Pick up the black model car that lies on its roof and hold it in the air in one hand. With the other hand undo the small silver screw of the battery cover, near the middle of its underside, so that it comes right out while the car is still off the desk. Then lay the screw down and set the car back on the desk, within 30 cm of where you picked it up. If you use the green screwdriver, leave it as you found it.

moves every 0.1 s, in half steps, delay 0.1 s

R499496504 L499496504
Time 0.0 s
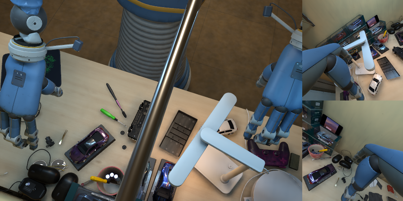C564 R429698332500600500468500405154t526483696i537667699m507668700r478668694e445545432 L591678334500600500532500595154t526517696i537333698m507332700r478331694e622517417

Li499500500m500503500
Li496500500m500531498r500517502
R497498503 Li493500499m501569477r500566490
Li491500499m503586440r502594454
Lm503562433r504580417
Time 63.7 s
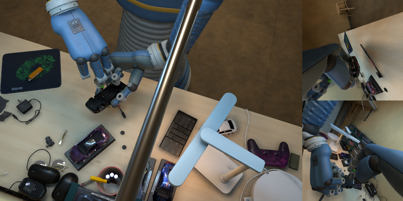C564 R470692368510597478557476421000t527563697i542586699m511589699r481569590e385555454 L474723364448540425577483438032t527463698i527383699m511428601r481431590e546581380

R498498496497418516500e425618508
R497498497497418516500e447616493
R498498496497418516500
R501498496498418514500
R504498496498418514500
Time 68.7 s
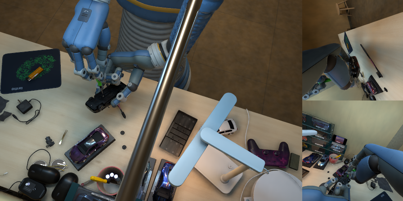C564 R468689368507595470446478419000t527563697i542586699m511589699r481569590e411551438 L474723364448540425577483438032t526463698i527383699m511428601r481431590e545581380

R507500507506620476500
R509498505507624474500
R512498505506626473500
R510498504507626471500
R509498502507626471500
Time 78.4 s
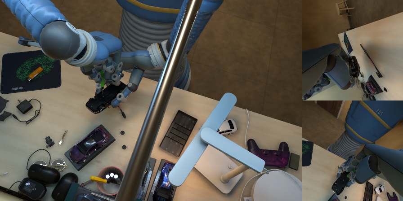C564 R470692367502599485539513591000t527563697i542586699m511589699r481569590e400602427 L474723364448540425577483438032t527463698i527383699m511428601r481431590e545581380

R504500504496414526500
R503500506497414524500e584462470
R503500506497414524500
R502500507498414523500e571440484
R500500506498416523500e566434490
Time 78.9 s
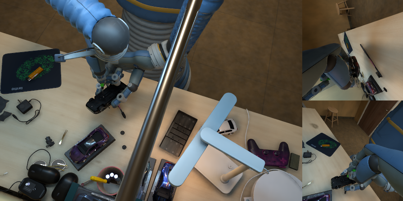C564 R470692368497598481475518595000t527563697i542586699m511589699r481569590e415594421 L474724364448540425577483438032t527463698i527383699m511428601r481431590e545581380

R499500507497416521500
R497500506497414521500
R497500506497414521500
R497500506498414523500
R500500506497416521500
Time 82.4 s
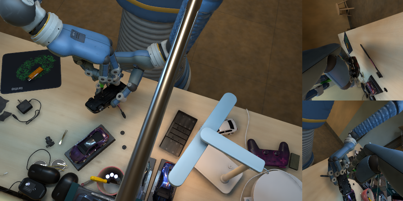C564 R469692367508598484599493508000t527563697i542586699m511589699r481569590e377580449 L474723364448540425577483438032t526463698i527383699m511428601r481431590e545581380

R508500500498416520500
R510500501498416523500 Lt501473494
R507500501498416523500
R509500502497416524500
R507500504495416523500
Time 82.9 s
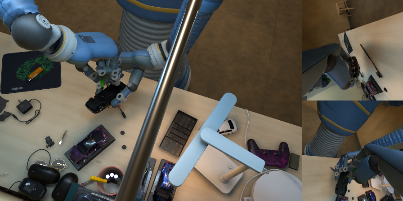C564 R470692367505599486576506565000t527563697i542586699m511589699r481569590e393583434 L474723364448540425577483438032t526463698i527383699m511428601r481431590e545581380

R507500504497420521500e602508447
R506500503497428521500e591508456
R506500503498442517500
R504502504498456514500
R503502503499474510500
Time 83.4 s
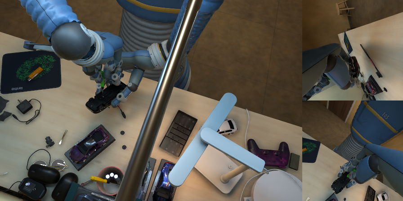C564 R470692367500599484528515595000t527563697i542586699m511589699r481569590e411582425 L474723364448540425577483438032t526463698i527383699m511428601r481431590e545581380

hold
hold
hold
R499492504
R500484506500502500500
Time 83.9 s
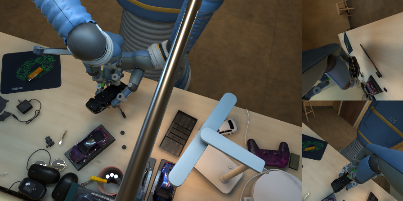C564 R470692367498599484516516597000t527563697i542586699m511589699r481569590e415581423 L474724364448540425577483438032t526463698i527383699m511428601r481431590e545581380

R499478507500516497500
R500474506500534492500
R496476504502560486500
R496478504502582480500 L501498501
R493478505504602474500 L506498500501498501500
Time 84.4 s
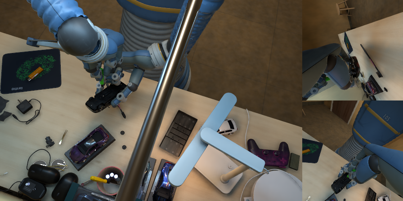C564 R471688368498599484532515593000t527563697i542586699m511589699r481569590e410579426 L474723364448540425577483438032t526463698i527383699m511428601r481431590e545580380

R493478505503614470500e369512573 L515498498503496503500
R493476505504620469500e361508590 L534500493507492504500
R492478506503622467500 L549502488510486507500t502473494
R495480506503620467500 L563504481512482508500
R495488506501616469500 L568506478513480509500
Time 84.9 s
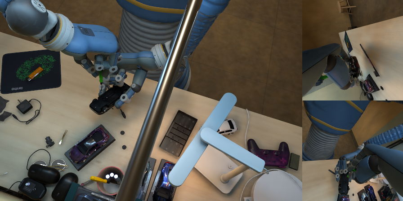C564 R469685368503599485591503540000t527563697i542586699m511589699r481569590e385577442 L479724363450542424579487441032t526463698i527383699m511428601r481431590e550581378

R497492506503608470500 L571508475513480509500
R499494504501602472500 L569508471513480509500e565522476
R500494506502596474500 L567510471512480508500e567522477
R502494507500594476500 L561510469512480508500e557520482
R502494507502594477500 L558512469512482508500e552520485
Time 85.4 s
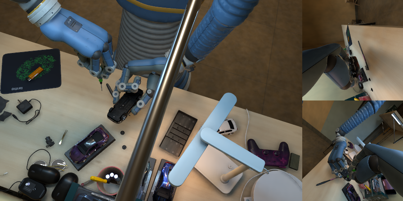C564 R469684369510598482591484462000t527563697i542586699m511589699r481569590e373565459 L493726357458546422588498452032t526463698i527383699m511428601r481431590e563585373

R502496507502594477500 L554512468510482507500e550516486
R497498506503598479500e606416461 L552510469510484507500e548516489
R497500506505600480500 L545508471509484505500e541512491
R496500507506606481500e628450433 L537506477507488504500
R496500507506608481500e635466425 L525502485504492501500
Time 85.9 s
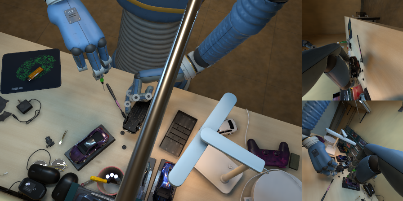C564 R469684369513596475539472413000t527563697i542586699m511589699r481569590e389546457 L505729350466551421593506463032t526463698i527383699m511428601r481431590e574589370

R498502509506608481500e638480422 L514500494
R500504508506606481500e636494424 L506498500500498500500
R502508507506582484500
R501514501505548486500
R498528493502520483500
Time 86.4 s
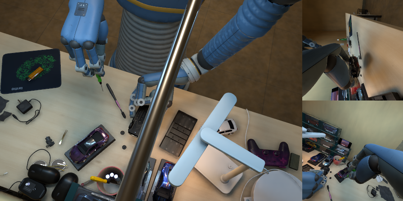C564 R469684370509595470463475411000t527563697i542586699m511589699r481569590e413543443 L508730347468553421594507467032t526463698i527383699m511428601r481431590e576589369

R494544483499506475500
R492560476497504465500 Lt503473494
R493570472495504458500 L497496503
R494578471495504455500
R496580472493506454500e386648504
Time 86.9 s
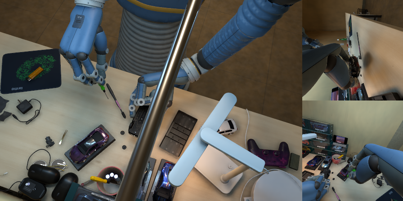C564 R469694365524592469450484415000t527563697i542586699m511589699r481569590e403556439 L508730348468553421594507467032t527464698i527383699m511428601r481431590e576589369

R497580473494506456500e397652509
R499578475494506459500
R503572476494504468500
R509566481495504476500 L501496501
R516556485496502486500
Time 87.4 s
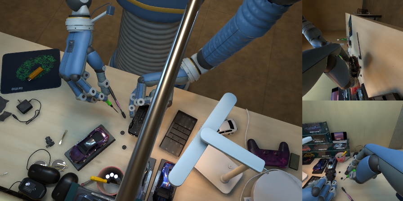C564 R470710359548580465444497417000t527563697i542586699m511589699r481569590e385584440 L508730348468553421594507467032t527464698i527383699m511428601r481431590e576589369

R523550486
R525544485
R525542487499502499500
R519532491 L500496503
R513524495
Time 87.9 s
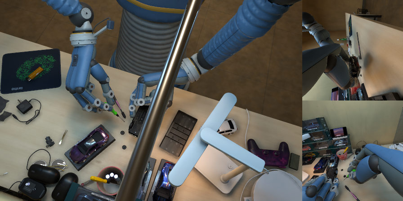C564 R475721355553577464444500417000t527563697i542586699m511589699r481569590e386597437 L508730347468553421594507467032t527464698i527383699m511428601r481431590e576589369

R507514498
R501508501500500503500
hold
R497500503
R499498501501500501500
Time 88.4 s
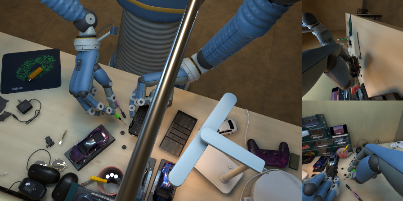C564 R476725354553577463443500418000t527563697i542586699m511589699r481569590e388601435 L508730348468552421594507467032t527464698i527383699m511428601r481431590e576589369

hold
R500496503
hold
hold
hold
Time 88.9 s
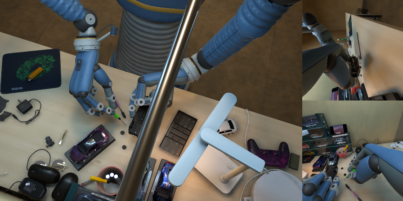C564 R476725354552577464443500418000t527563697i542586699m511589699r481569590e388600435 L508730348468552421594507467032t527464698i527383699m511428601r481431590e576589369

R497498503 L497496503
R496498502
hold
L499496504
hold
hold
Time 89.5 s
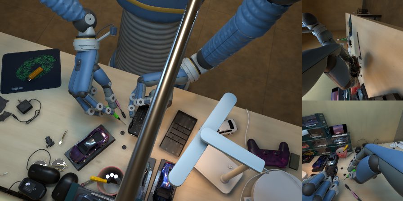C564 R476726354552577464443500418000t527563697i542586699m511589699r481569590e388600435 L508730348468552421594507467032t527464698i527383699m511428601r481431590e576589369

R499500504502500504500
R495504506503500506500t500508498
R492506509506500508500t500507498i498496499m500496498 L500496503501500501500
R492508509508500510500
R492508509508500512500i499496499
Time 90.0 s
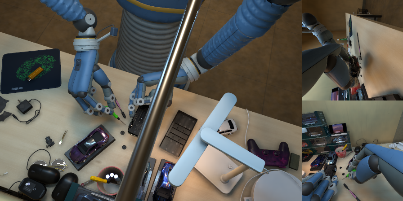C564 R474727355550580466443500418000t527563697i542586699m511590700r481569590e389599434 L507730348468553421594508467032t527464698i527383699m511428601r481431590e576589369

R492510509508500512500t501507498
R492512509508500512500
R492512509508500512500t501506498
R495512509508500512500
R495512509508500512500
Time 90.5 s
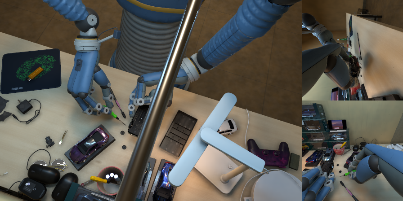C564 R472730356544585470443500418000t526563697i542585699m511590700r481569590e394595432 L507730348468553421594508467032t527464698i527383699m511428601r481431590e576589369

R495514509508500512500
R496514507508500512500
R496516507509500514500i499499499
R496516507509500514500e536494481
R496516507509500514500i499500500e535494483
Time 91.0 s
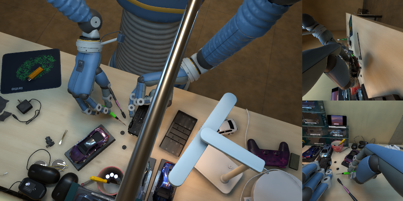C564 R471733358537589475443500418001t526561698i542584698m511592701r481569590e399592429 L507730348468553421594508467032t527464698i527383699m511428601r481431590e576589369

R496516507509500514500e539496481
R499518507509500514500e543494479
R500516506508500512500e546494479
R500514506506500514500t500506499i500502501e549494479
R500514506506500514500e544496481
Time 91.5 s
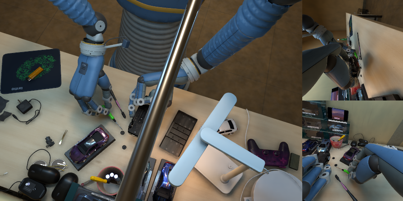C564 R470737359530593480443500418000t528563697i541584699m511591700r481569590e406590425 L508730348468553421594508467032t527464698i527383699m511428601r481431590e576589369

R500512506506500511500i500498500m500499500e539496484
R499512504508500510500t500503499i500496499m500500501e535502486 L499496501
R500510506506500508500t500504498m500499500
R499506504i499496499
R499506504502500504500t500503499i499497499
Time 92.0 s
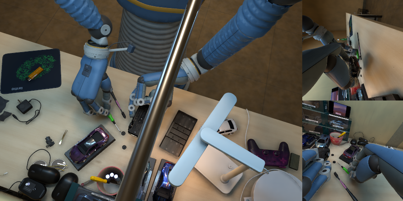C564 R470740360523596484443500418000t527566697i542584699m511586698r481569590e413589422 L507730348468553421594508467032t527464698i527383699m511428601r481431590e576589369

Rt500504499m500499500
hold
Rt500504499
Rt500501500i500498500m500501501r500499502
Rm500501500r501498503
Rt500502500r501498504
Rt499503499i499498499m500499499
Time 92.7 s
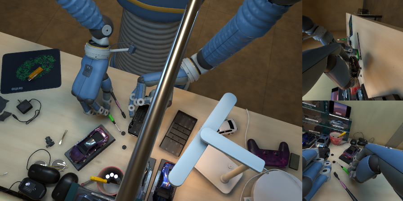C564 R470740360522596484443499418000t528566697i542584700m511586699r481568592e414589422 L507730348468553421594508467032t527464698i527383699m511428601r481431590e576589369

Rt499502499i499499499m500501500r500500502
Rt499494500i500506500m500506501r500499505
Rt499486501i501512501m500513501r500499509
Rt499483501i501515500m500514501r500499509
Rt499484502i500513500r500499507
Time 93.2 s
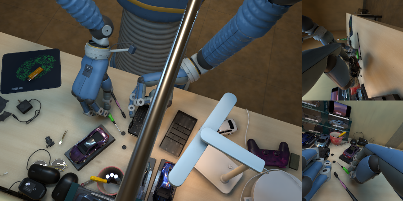C564 R470741360522596485443500418002t527562697i542589700m511592699r482566599e415589422 L507730348468553421594508467032t527464698i527383699m511428601r481431590e576589369

Rt500493501r500499504
Rt500499500i500502500m500503501
Rm501503501
Ri500499500
hold
Rm500502501
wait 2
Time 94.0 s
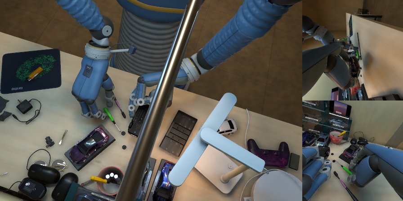C564 R470741360521596485443500418026t526549698i542601700m511601699r482565607e415589422 L507730348468553421594508467032t527464698i527383699m511428601r481431590e576589369

R500494503
R499488501m500502501
R499478501
R499468501500498500500m500499500
R499460501500490503500
R499456501500484503500
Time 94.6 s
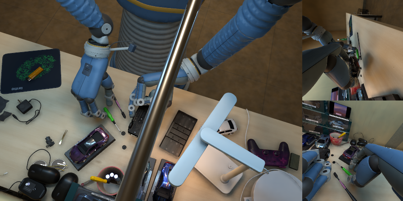C564 R470738360522596485444500417027t526549698i542601700m511602700r482565607e414587422 L507730348468553421594508467032t527464698i527383699m511428601r481431590e576589369

R496452502499474504500
R494452500499468504500
R493452499497460506500
R494450497497456506500
R491452498497456506500
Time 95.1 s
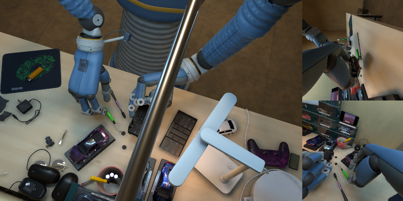C564 R469729360521597489463497407026t526549698i542601700m511601700r482565607e411577426 L507730348468553421594508467032t527464698i527383699m511428601r481431590e576589369

R493452496497456506500
R493452499497458506500
R496454499497458506500
R493452499497458506500
R494454497497458506500
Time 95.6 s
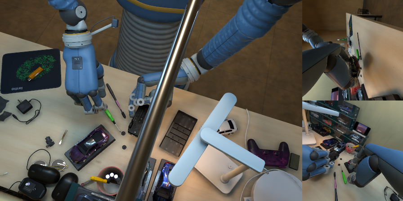C564 R468719359519598493495494400026t526549698i542601700m511601700r482565607e406567432 L507730348468553421594508467032t527464698i527383699m511428601r481431590e576589369

R493458499497462506500
R494462500497468506500
R496472502499476504500
R499480501499484501500
R499488501
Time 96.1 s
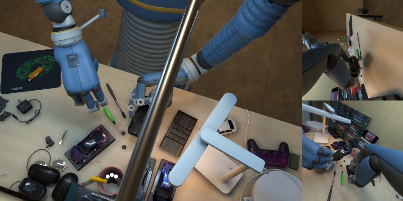C564 R467712359516599497520494402026t526549698i542601700m511601700r482565607e401560437 L507730348468553421594508467032t527464698i527383699m511428601r481431590e576589369

hold
hold
hold
Ri500501500
Rt500493502i499510503m499494496
Rt499473504i496531505m498477477
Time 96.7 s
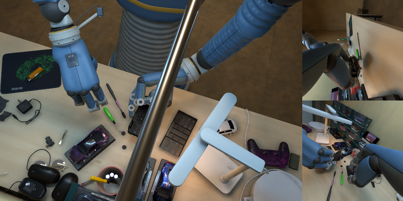C564 R467711358516599497522493403026t526549698i542601700m511601700r482565607e400560438 L507730348468553421594508467032t527464698i527383699m511428601r481431590e576589369

Rt500454502i493546502m498471450
Rt501449498i490551496m499478435
Rt501463496i491536493m501493453
Rt501477495i492518494m502498477
Rt500489497m501498490
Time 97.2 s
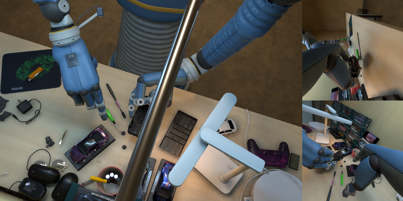C564 R467711358516599497522493403097t527493699i532661700m509570632r482565607e400560438 L507730348468553421594508467032t527464698i527383699m511428601r481431590e576589369

Rm501500492
hold
R501496501t500514502i499494500m500501498
R503496500500498500500t500519502i499490500
R504496498499494501500
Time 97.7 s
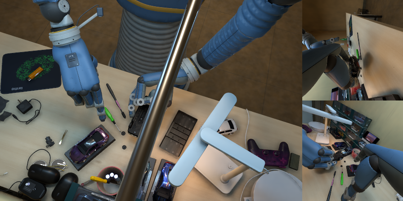C564 R467711358516599497522493403103t527485697i527657700m511570620r482565607e400560438 L507730348468553421594508467032t527464698i527383699m511428601r481431590e576589369

R507496495499490501500t500511500
R511496494500488503500t499511500i500494499
R515496489500484503500t500512500i500489500
R519494488499480504500t500511500i500489500
R522494485497478503500t500510500i500489500
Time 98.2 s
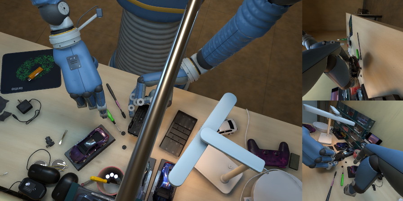C564 R468711357515599498529494405071t526509698i526643700m511570620r482565607e401561437 L507730348468553421594508467032t527464698i527383699m511428601r481431590e576589369

R523494483497476503500t500509500i500489500
R523494483497476503500t500509500i500489500
R523494483497476503500t500509497i500489495
R522496485497476503500t501509493i502488488
R525496485497476503500t502509487i504488481
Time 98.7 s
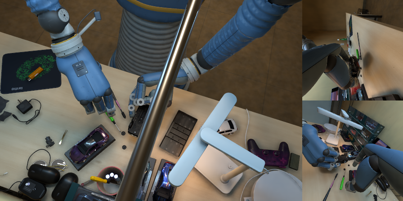C564 R473711353512599500546494411047t527524698i526625699m511570620r482565607e403563435 L507730348468553421594508467032t527464698i527383699m511428601r481431590e576589369

R525494485497476503500t502507487i504489484
R523494483496476504500t500502495i502490491
R522494485497476503500t500502495i501490497
R523494483497476503500t501512492i501489500
R523496483497476503500t501512491i501489500
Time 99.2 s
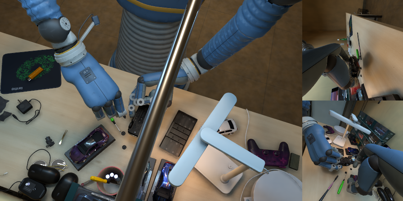C564 R478710349509600501562495421028t528534685i531606679m511570620r482565607e404567433 L507730348468553421594508467032t527464698i527383699m511428601r481431590e576589369

R526498483497476503500t501509495i501495500
R529500486497478503500t500505499i500496500
R529500486496480502500t500508500 Lt501472493
R532500486496480502500t500504500
R530502484497482503500t500504500
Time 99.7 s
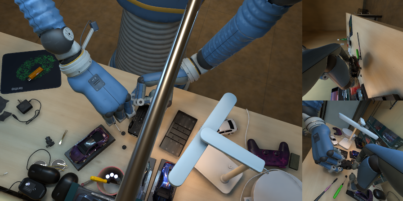C564 R483711345506600501575496434009t529548676i532596679m511570620r482565607e407572430 L507730348468553421594508467032t527464698i527383699m511428601r481431590e576589369

R533502484499482501500t500503500
R532504486499482501500t500499500i500499499
R533506487499482501500t501501499i501497498m500500498r500500498
R532504486496482502500t500502500i500500499m500501500r499500500
R532506486496484502500m500500501r500500501
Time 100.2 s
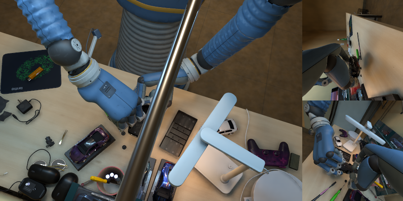C564 R490712342504600501583498445005t529552676i532595678m511570619r482565606e411578426 L508730348468553421594508467032t527463698i527383699m511428601r481431590e576589369

R533504484496482502500m500500501r500500501e536538478
R533504484497482503500i500500501e539540478
R532504486497482503500
R529506489497484503500
R526508492499488501500
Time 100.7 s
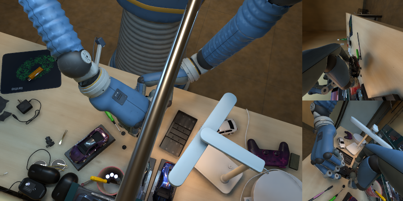C564 R497714338501600501590499457002t529554676i532596679m511570620r482565607e418584422 L508730348468553421594508467032t527463698i527383699m511428601r481431590e576589369

R522510493499490501500
R517512496497492500500
R510516501
R506518505
R502516504
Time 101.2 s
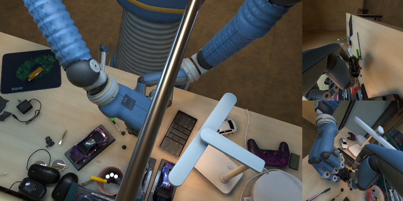C564 R501717336500600500593500464002t529554676i532596679m511570620r482565607e422589419 L508730348468553421594508467032t527463698i527383699m511428601r481431590e576589369

R500514506
R500512506500500500500
R500510506
hold
R499502504
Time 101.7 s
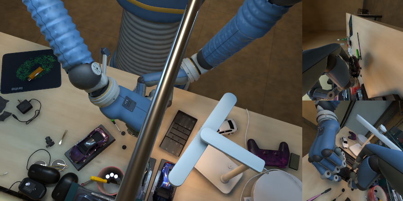C564 R502721336500600500593500464002t529554676i532596679m511570620r482565607e422592419 L507730348468553421594508467032t527463698i527383699m511428601r481431590e576589369

hold
hold
hold
R500498506
R503500508
R505502513
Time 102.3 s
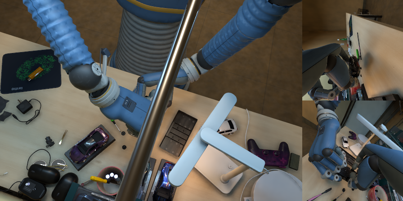C564 R502721336500600500593500464002t529554676i532596679m511570620r482565607e422592419 L507730348468553421594508467032t527463698i527383699m511428601r481431590e576589369

R506506517
R507508519
R507510522
R507510522
R507510519
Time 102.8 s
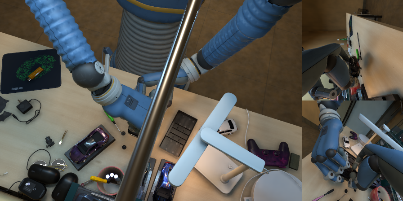C564 R503723339500600500593500464002t529554676i532596679m511570620r482565607e422592419 L508730348468553421594508467032t527463698i527383699m511428601r481431590e576589369

R505510515
R505508513
R503506511
R502504507
R500502506
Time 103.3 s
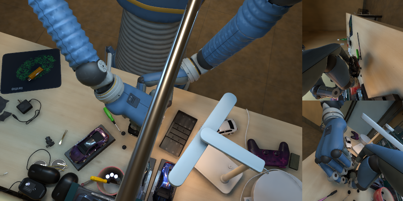C564 R505726342500600500593500464002t529554676i532596679m511570620r482565607e422593419 L508730348468553421594508467032t527463698i527383699m511428601r481431590e576589369

hold
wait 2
R499498504
R499502504
hold
R497502503
